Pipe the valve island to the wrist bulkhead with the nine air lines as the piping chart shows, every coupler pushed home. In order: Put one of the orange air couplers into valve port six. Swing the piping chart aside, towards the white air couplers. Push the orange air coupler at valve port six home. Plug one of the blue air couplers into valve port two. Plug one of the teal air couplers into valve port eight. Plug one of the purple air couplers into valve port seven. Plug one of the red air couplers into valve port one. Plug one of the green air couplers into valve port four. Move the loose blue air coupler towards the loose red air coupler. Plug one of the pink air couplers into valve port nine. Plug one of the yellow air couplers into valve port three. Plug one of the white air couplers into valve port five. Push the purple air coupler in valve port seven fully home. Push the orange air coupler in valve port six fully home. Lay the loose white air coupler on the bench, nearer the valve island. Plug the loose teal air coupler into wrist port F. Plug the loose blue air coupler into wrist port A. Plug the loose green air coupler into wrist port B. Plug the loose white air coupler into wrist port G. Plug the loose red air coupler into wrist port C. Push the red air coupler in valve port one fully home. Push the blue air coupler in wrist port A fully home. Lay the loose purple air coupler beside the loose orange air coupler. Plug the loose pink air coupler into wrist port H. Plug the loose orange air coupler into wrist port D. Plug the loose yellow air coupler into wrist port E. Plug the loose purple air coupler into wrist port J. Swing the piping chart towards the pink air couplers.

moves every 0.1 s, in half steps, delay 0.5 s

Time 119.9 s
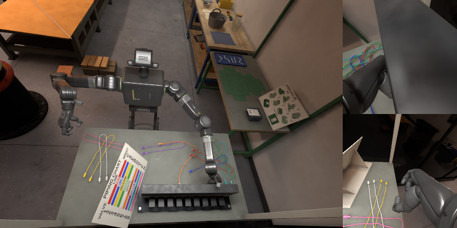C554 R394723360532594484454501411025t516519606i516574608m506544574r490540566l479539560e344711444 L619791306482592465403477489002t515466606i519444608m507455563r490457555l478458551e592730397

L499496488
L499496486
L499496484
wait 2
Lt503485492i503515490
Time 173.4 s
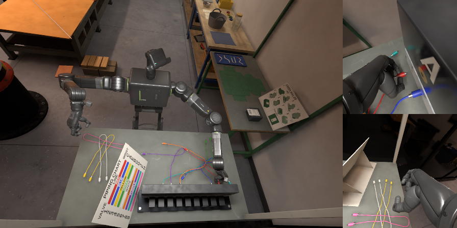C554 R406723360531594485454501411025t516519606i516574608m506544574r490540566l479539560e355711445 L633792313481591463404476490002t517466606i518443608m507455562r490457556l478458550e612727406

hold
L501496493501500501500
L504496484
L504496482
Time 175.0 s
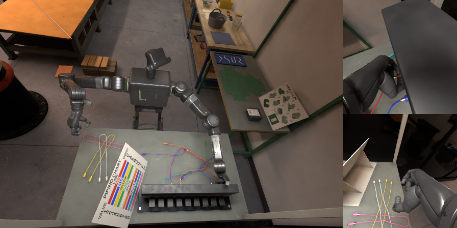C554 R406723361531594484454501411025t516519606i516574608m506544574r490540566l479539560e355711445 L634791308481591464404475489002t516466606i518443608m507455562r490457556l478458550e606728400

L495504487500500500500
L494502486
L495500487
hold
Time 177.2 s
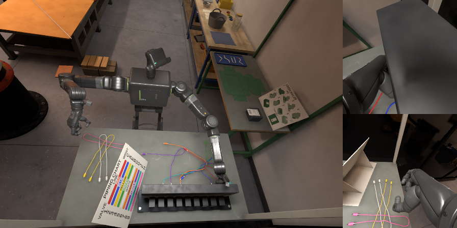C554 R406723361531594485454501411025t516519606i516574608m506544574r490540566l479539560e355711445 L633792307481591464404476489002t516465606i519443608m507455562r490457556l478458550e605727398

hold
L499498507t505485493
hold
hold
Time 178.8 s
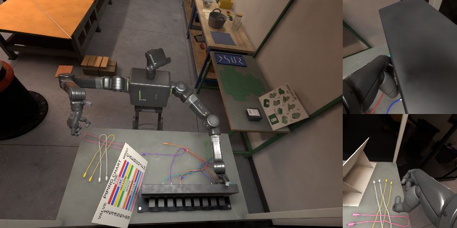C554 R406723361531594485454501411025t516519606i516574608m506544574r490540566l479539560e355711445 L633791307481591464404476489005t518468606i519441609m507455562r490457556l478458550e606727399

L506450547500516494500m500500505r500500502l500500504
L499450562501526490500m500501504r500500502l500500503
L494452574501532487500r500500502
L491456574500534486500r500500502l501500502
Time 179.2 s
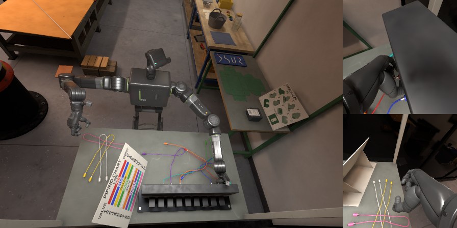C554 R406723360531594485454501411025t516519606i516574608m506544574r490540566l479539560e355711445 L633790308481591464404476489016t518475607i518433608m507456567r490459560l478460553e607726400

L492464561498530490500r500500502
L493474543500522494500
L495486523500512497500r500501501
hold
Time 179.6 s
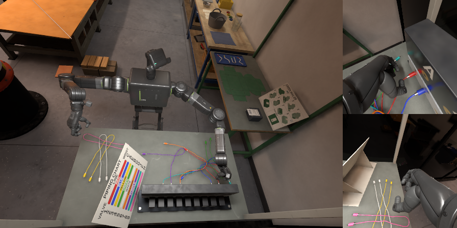C554 R406723360532594485454501411025t516519606i516574608m506544574r490540566l479539560e355711445 L634780318481592466402481501015t518474606i518432608m507457573r490459563l478461558e617722411

Lr500501501
hold
hold
L499498507500510500500
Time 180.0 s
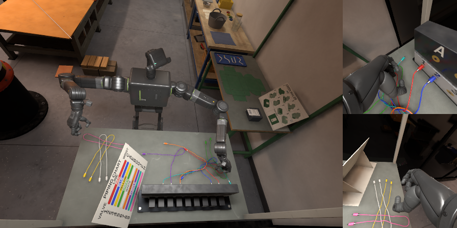C554 R406723361532594485454501411025t516519606i516574608m506544574r490540566l479539560e355711445 L632774329482593469403487519015t518474606i518432608m507457574r490459565l479461560e625718426

L496500516501522499500
L496500524500532497500
L495502528499538499500
L497502530499542499500
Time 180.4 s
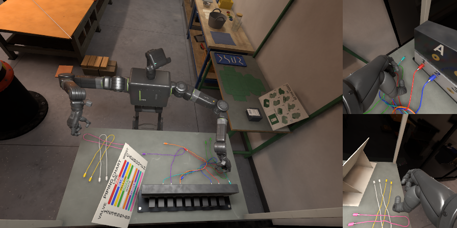C554 R406723361531594485454501411025t516519606i516574608m506544574r490540566l479539560e355711445 L632774329482593469403488520015t518474606i518432608m507457574r490460566l479461560e625718428

L495502531500544500500
L495500528500544500500
L495500528497542500500
L494502527497542500500
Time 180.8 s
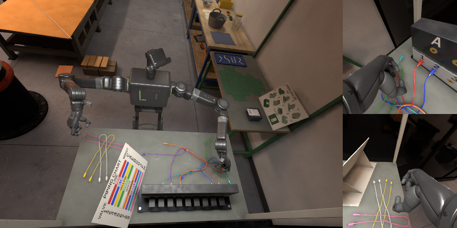C554 R406723361531594485454501411025t516519606i516574608m506544574r490540566l479539560e355711445 L632774332478594472407489535015t518474606i518432608m507457574r490460566l479461560e627717432

L494502530499542499500
L492502529499542499500
L494502530500542500500
L494502527500542500500
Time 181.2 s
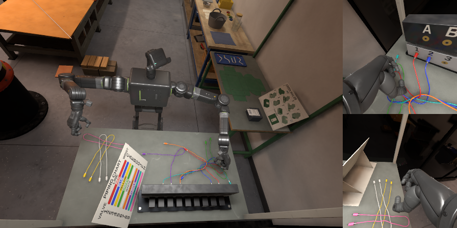C554 R406723361531594485454501411025t516519606i516574608m506544574r490540566l479539560e355711445 L631775339471594479421489560015t518474606i518432608m507457574r490460566l479461560e629716441

L495500528499542499500
L492502529497544500500
L492502529499544501500
L492502529499544501500
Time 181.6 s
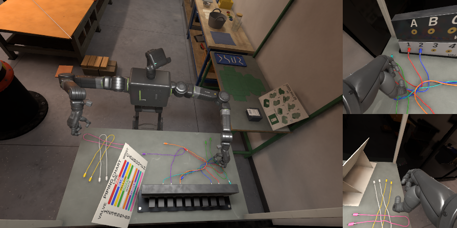C554 R406723361531594485454501411025t516519606i516574608m506544574r490540566l479539560e355711445 L629776345467594487441491580015t518474606i518432608m507457574r490460566l479461560e630714448

L492502529499544499500
L492504529499544499500
L492502529500542500500
L494502527499542501500
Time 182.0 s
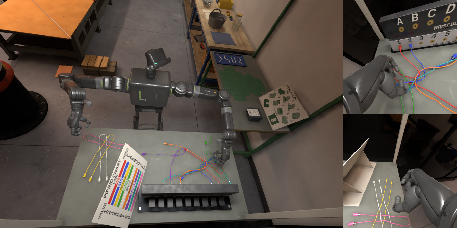C554 R406723361531594485454501411025t516519606i516574608m506544574r490540566l479539560e355711445 L628776351465593495466492594015t518474606i518432608m507457574r490460566l479461560e631713452

L491502527499542501500
L491502527499542501500
L491502527499542501500
L492502529499542501500
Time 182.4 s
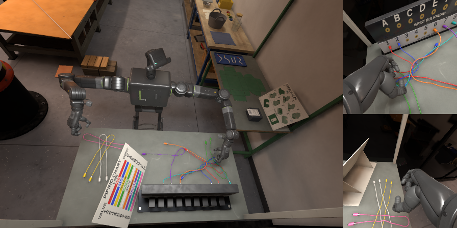C554 R406723361531594485454501411025t516519606i516574608m506544574r490540566l479539560e355711445 L627777357465594505495493600015t518474606i518432608m507457574r490460566l479461560e631713453

L492502529500544500500
L492502529500544500500
L491502527499544501500
L491502527499542501500
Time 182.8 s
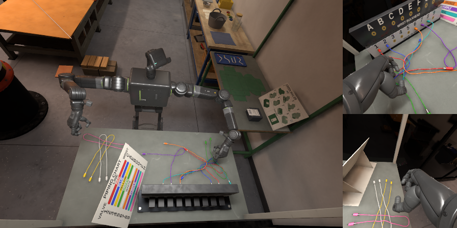C554 R406723361531594485454501411025t516519606i516574608m506544574r490540566l479539560e355711445 L625777363467593514523494597015t518474606i518432608m507457574r490460566l479461560e631713452

L492502529499542501500e501500482
L492504529500542500500
L492504526500542500500
L491508527501542501500
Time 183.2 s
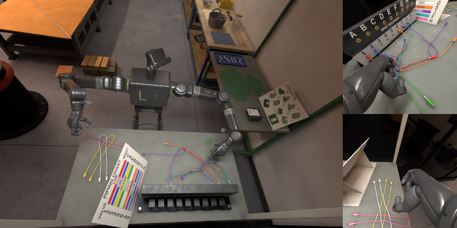C554 R406723361531594485454501411025t516519606i516574608m506544574r490540566l479539560e355711445 L624778369472593522550495586015t518474606i518432608m507457574r490460566l479461560e630714449

L491506524500542503500
L491508524500542503500
L494510524501542501500
L492512523501542501500
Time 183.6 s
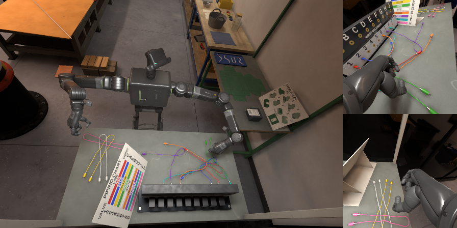C554 R406723361531594485454501411025t516519606i516574608m506544574r490540566l479539560e355711445 L623779375478594528573496569015t518474606i518432608m507457574r490460566l479461560e630715447

L492514520501542501500
L492518517500542503500
L493524513500542503500
L496532507500542503500
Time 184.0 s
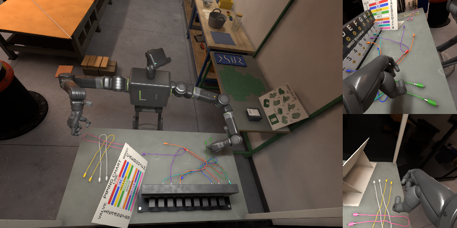C554 R406723361531594485454501411025t516519606i516574608m506544574r490540566l479539560e355711445 L622780380486593533589498545015t518474606i518432608m507457574r490460566l479461560e630716443

L497538503500542500500
L497536500500534500500
L497526500500526500500
L500512500
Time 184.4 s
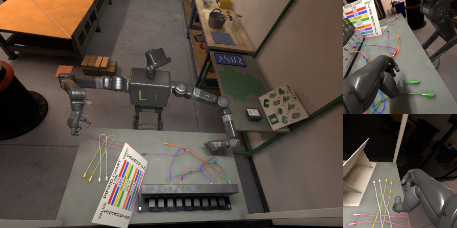C554 R406723361531594485454501411025t516519606i516574608m506544574r490540566l479539560e355711445 L621784385494593536598499518015t518474606i518432608m507457574r490460566l479461560e629718439

L500504500500506500500
hold
hold
hold
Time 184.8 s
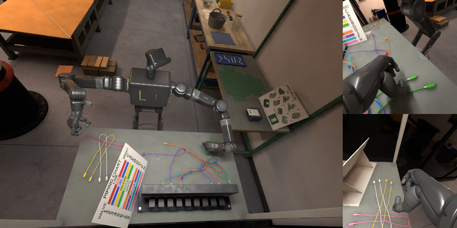C554 R406723361531594485454501411025t516519606i516574608m506544574r490540566l479539560e355711445 L621791385503593536600500493015t518474606i518432608m507457574r490460566l479461560e627722432

hold
hold
L499496499
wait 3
L500510514501508499500t499501501i499499500e501494501
L502522530501516499500
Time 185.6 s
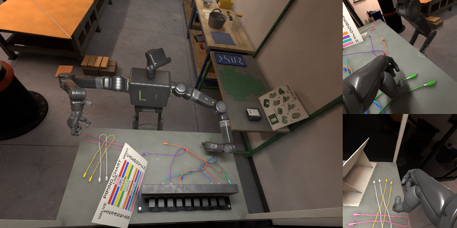C554 R406723361531594485454501411025t516519606i516574608m506544574r490540566l479539560e355711445 L621792385504593536599500488015t518474606i518432608m507457574r490460566l479461560e626723431

L504534542500524500500i500499500
L503538544500524500500
L502538532500518500500
L500534517500510500500
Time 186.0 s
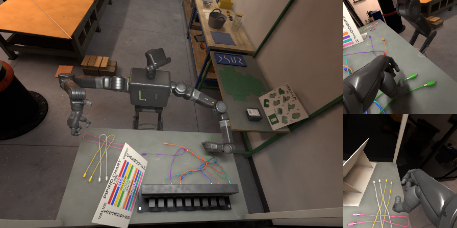C554 R406723361531594485454501411025t516519606i516574608m506544574r490540566l479539560e355711445 L621792385504593536599500488015t518474606i517432608m507457574r490460566l479461560e626723431

L500526506
L500518500
L499508499
hold
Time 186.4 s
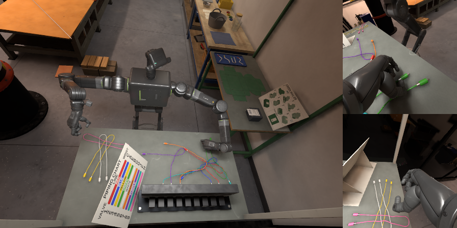C554 R406723361531594485454501411025t516519606i516574608m506544574r490540566l479539560e355711445 L621799393510593535596500473016t517475607i517431608m507457574r490460566l479461560e627723433

hold
L500500500t500500499
hold
hold
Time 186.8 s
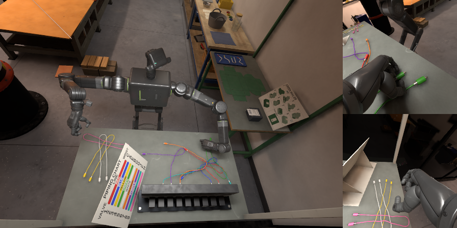C554 R406723361531594485454501411025t516519606i516574608m506544574r490540566l479539560e355711445 L622804395511593534596500471016t517475607i517431608m507457574r490460566l479461560e626724433

Lt500495500i500505500
hold
Li500505500
Li501505500
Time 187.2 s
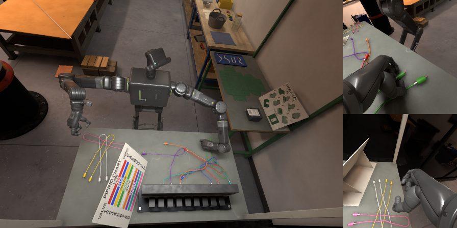C554 R406723361531594485454501411025t516519606i516574608m506544574r490540566l479539560e355711445 L622804395511593534596500471016t517475606i517431608m507457574r490460566l479461560e626724433

Lt500498500i500505500
Lt500498500i500505500
Lt501497500i501505500
Lt501496500i501505500
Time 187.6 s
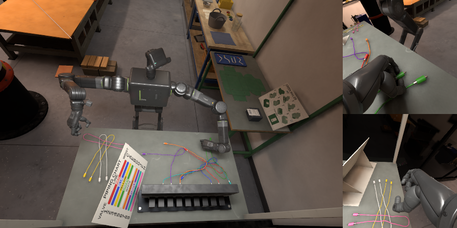C554 R406723361531594485454501411025t516519606i516574608m506544574r490540566l479539560e355711445 L622804395511593534596500471010t517471606i517436608m507457574r490460566l479461560e626724433

Lt501498499i501503498
Lt501491496i502509495m500499498r500500498l500500498
Lt502484492i503514491m500500497r500500497
L500500500t502483491i503516490m500500497r500500497l501500497
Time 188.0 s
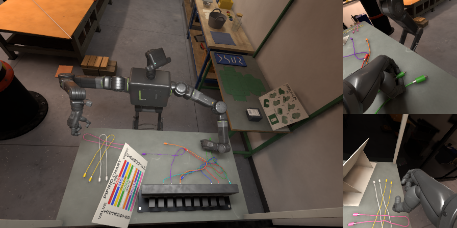C554 R406723361531594485454501411025t516519606i516574608m506544574r490540566l479539560e355711445 L622804395511593534596500471005t517469606i518441608m507457574r490460566l479461560e626724433

L499498499t502485492i503514491m500500497r500500497
L499492499t501490496i502510495m500500497r500500497l501499497
L499484499t501493497i502508496m500500497r500500497
L500476500m500500497r500500497l500500498
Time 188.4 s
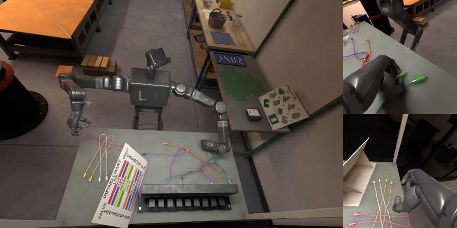C554 R406723361531594485454501411025t516519606i516574608m506544574r490540566l479539560e355711445 L622804395511593534596500471003t518467606i519444608m507456573r490460565l479461559e626725432

L500468500m500500497r500499497l500500498
L500460500m500500497l500500498
L500462500
L500478500m500499498r500499498l500499498
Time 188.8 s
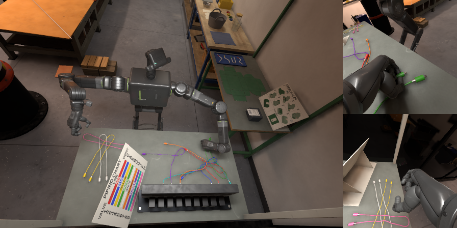C554 R406723361531594485454501411025t516519606i516574608m506544574r490540566l479539560e355711445 L621803394511593534596500471002t517466606i519444608m507456569r490460561l479460555e626724433

hold
hold
L499498499m500499499r499498499l500499499
hold
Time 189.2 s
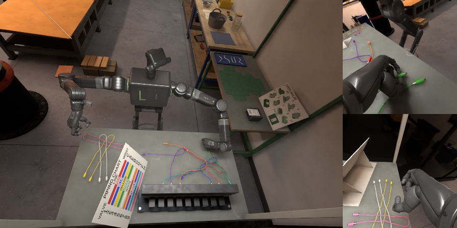C554 R406723361531594485454501411025t516519606i516574608m506544574r490540566l479539560e355711445 L622797395511593534596500471002t517466606i520443608m507456565r490459558l479460553e627722435

L499494499
L499472499500498500500
L498446496500496500500
L495438487500484500500
L491450478500470497500
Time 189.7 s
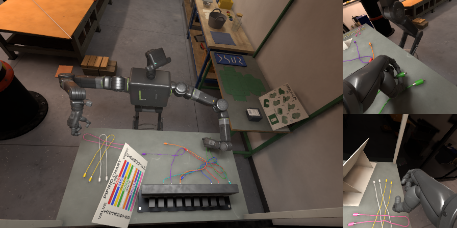C554 R406723361531594485454501411025t516519606i516574608m506544574r490540566l479539560e355711445 L622795395511593534596500471002t517466606i520443608m507455563r490457556l478458551e627721435

L488466472500460497500
L488480469500458497500
L489488471500458497500
L488490472500458497500
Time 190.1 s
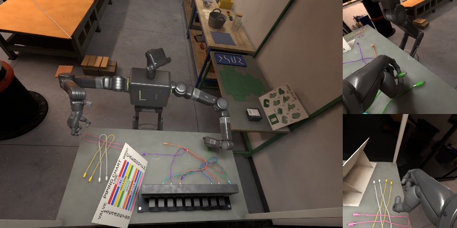C554 R406723361531594485454501411025t516519606i516574608m506544574r490540566l479539560e355711445 L621789394510593534596500473003t517466606i520443608m507455563r490457556l478458550e628720437

L486492474500458497500
L487492476500458497500
L488494478500458497500
L488492478500458497500
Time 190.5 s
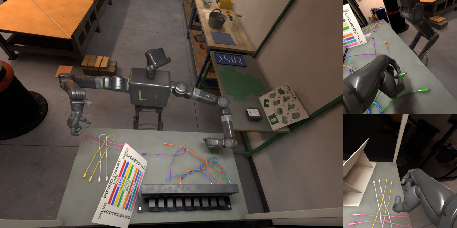C554 R406723361531594485454501411025t516519606i516574608m506544574r490540566l479539560e355711445 L619783389503593536600498498003t517466606i520443608m507455563r490457556l478458550e629718439

L487494479500458497500
L487492479500458497500
L487494482500458497500
L488494483500458497500
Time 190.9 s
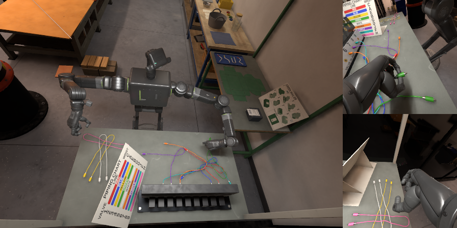C554 R406723361531594485454501411025t516519606i516574608m506544574r490540566l479539560e355711445 L616781384494593536596496527003t517466606i520443608m507455563r490457556l478458550e629717441

L488494483501458499500
L485492483501458499500
L485494483501458499500
L487494485503458497500
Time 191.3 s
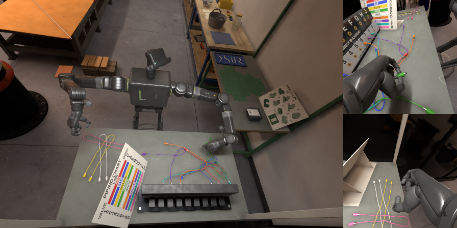C554 R406723361531594485454501411025t516519606i516574608m506544574r490540566l479539560e355711445 L614780380486593534585494553003t517466606i520443608m507455563r490457556l478458550e630716445

L488494483503458497500
L488492483501458499500
L487494485501460499500
L485494486501460499500
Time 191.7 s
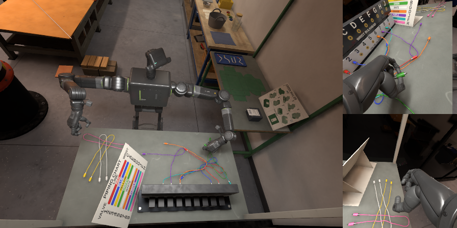C554 R406723361531594485454501411025t516519606i516574608m506544574r490540566l479539560e355711445 L611779377478593529566492575003t517466606i520443608m507455563r490457556l478458550e631714451

L485494486501458499500
L487494485503458500500
L487494485503458500500
L487494485503458500500e500500514
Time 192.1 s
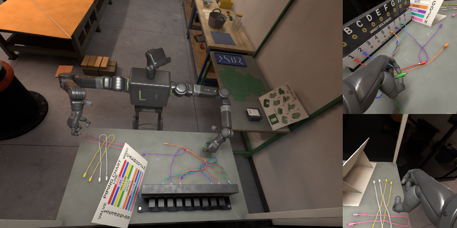C554 R406723361531594485454501411025t516519606i516574608m506544574r490540566l479539560e355711445 L608778373472593524542490590003t517466606i520443608m507455563r490457556l478458550e631711456

L487494485504458498500e500500511
L485494483503458500500e503502506
L484494482503458500500
L485496483503456500500
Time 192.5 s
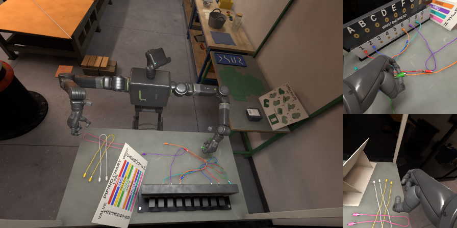C554 R406723361531594485454501411025t516519606i516574608m506544574r490540566l479539560e355711445 L605777371466593517515488598003t517466606i520443608m507455563r490457556l478458550e631709460

L487498482503458500500
L485496481503458500500
L485496478503458500500
L485496478501456501500
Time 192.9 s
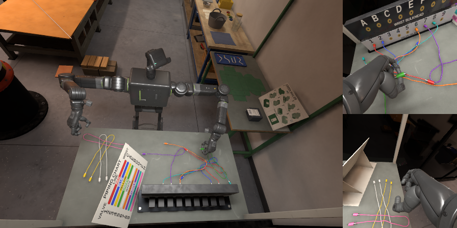C554 R406723361531594484454501411025t516519606i516574608m506544574r490540566l479539560e355711445 L603776367463593509487486598003t517466606i520443608m507455563r490457556l478458550e631709462

L487498476503456503500
L486498474503458503500
L485500472504458501500
L484500471501458501500
